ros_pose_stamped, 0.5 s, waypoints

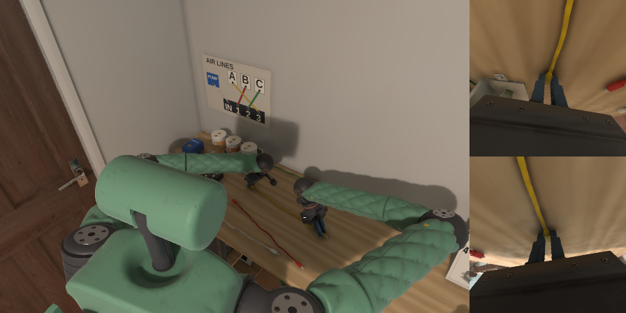R 699 -233 17, -21 -45 -87, 91 -42 0, 12. L 872 143 17, 18 40 -90, -91 42 0, 13. Base. Camera -198 -292 1094, 71 34 -61, 38 -92 -6
right_pose: {position: {x: 0.6987, y: -0.2326, z: 0.0170}, orientation: {x: 0.814, y: 0.520, z: -0.219, w: 0.138}}
right_gripper: {position: 0.0124}
left_pose: {position: {x: 0.8725, y: 0.1428, z: 0.0173}, orientation: {x: -0.525, y: 0.821, z: 0.122, w: 0.188}}
left_gripper: {position: 0.0128}
base: {forward: 0.0000, left: 0.0000, turn_left: 0.000}

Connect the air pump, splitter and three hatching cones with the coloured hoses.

right_pose: {position: {x: 0.7002, y: -0.2278, z: 0.0387}, orientation: {x: 0.815, y: 0.520, z: -0.215, w: 0.137}}
right_gripper: {position: 0.0000}
left_pose: {position: {x: 0.8724, y: 0.1450, z: 0.0446}, orientation: {x: -0.527, y: 0.821, z: 0.119, w: 0.184}}
left_gripper: {position: 0.0000}
